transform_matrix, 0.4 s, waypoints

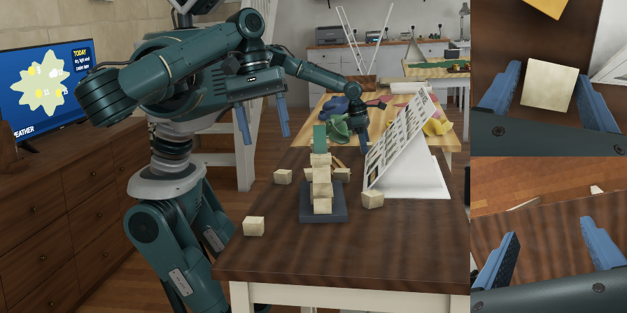R 304 -364 289, 19 -19 -96, -98 -1 -19, 66. L 457 558 22, 20 -2 -98, -9 -100 0, 57. Base. Camera 522 -1350 522, -27 93 -26, 96 26 -7
right matrix: -0.025 -0.982 0.186 0.304 -0.982 -0.011 -0.189 -0.364 0.187 -0.187 -0.964 0.289; gripper: 0.066
left matrix: 0.975 -0.095 0.201 0.457 -0.092 -0.995 -0.024 0.558 0.202 0.005 -0.979 0.022; gripper: 0.057
base: 0.000 0.000 0.000

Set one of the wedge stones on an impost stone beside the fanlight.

right matrix: -0.025 -0.982 0.185 0.303 -0.982 -0.011 -0.189 -0.364 0.187 -0.186 -0.964 0.289
left matrix: 0.975 -0.094 0.202 0.457 -0.092 -0.996 -0.023 0.558 0.203 0.004 -0.979 0.022; gripper: 0.034
